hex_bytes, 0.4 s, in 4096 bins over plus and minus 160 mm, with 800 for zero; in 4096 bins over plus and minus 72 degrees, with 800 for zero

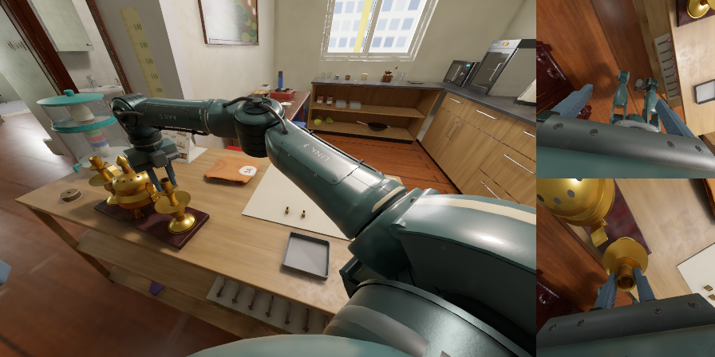R -297 318 411, 0 100 0, 67 0 74, 30. L -299 163 44, 0 100 0, 80 0 60, 110. Base. Head -37 36. Camera 518, 0 59 81, 100 0 0

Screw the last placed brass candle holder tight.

80080280A800800822D41800800800800800800000800800800800800
